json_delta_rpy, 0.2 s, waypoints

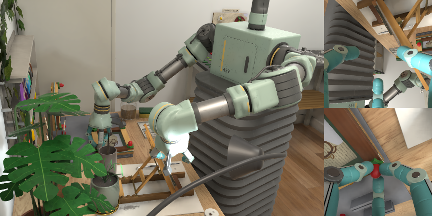R 565 -240 63, 9 -3 -100, 98 17 8, 12, tips 0 -16 146, 9 5 145, -13 8 145. L 507 156 235, -49 -45 -75, 87 -35 -36, 61, tips 0 39 147, 33 -19 146, -33 -19 146. Base. Camera 1058 807 763, -55 -72 -42, -81 58 6

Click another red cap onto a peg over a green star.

{"right": {"position": {"x": -0.8, "y": 0.2, "z": -1.4}, "rotation": {"roll": 0.1, "pitch": 0.0, "yaw": 0.0}, "grip": 0.11, "thumb": {"thumb_x": 0.0, "thumb_y": -2.0, "thumb_z": 0.0}, "index": {"index_x": 2.0, "index_y": 1.0, "index_z": 0.0}, "middle": {"middle_x": -2.0, "middle_y": 1.0, "middle_z": 0.0}}, "left": {"position": {"x": -0.3, "y": 0.1, "z": 0.0}, "thumb": {"thumb_x": 0.0, "thumb_y": 0.1, "thumb_z": -0.1}, "index": {"index_x": -0.1, "index_y": -0.1, "index_z": -0.1}, "middle": {"middle_x": -0.3, "middle_y": -0.6, "middle_z": -0.3}}, "base": {"forward": -0.1, "left": 0.0, "turn_left": 0.0}}
